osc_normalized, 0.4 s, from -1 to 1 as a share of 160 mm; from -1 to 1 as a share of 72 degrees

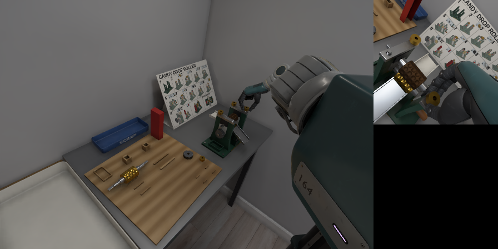R -113 -634 202, 0 0 -100, 86 -52 0, 17, tips 15 31 124, 24 64 125, 6 64 125, -10 41 58, -21 40 52. Base. Camera 351 146 703, -18 -78 -60, -98 14 11

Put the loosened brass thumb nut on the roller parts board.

[-0.003, -0.004, 0.031, 0.000, -0.005, 0.448, 0.96, 0.000, 0.000, 0.000, 0.000, 0.000, 0.000, 0.000, 0.000, 0.000, -0.005, 0.009, -0.008, -0.003, 0.006, -0.008, 0.000, 0.000, 0.000]
